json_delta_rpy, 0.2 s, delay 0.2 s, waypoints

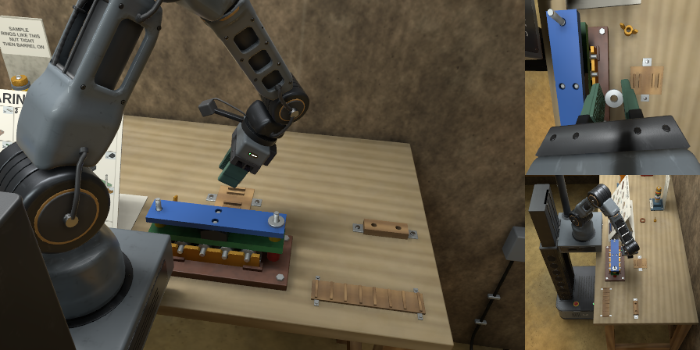R 351 -171 991, -7 49 -87, 99 15 1, 29. Base. Camera -349 -308 1522, 80 9 -60, 13 -99 3

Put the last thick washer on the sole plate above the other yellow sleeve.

{"arm": {"position": {"x": -22.7, "y": 57.5, "z": 15.0}, "rotation": {"roll": 0.2, "pitch": 0.3, "yaw": 16.3}, "grip": 0.20}, "base": {"forward": -0.1, "left": 0.0, "turn_left": 0.0}}
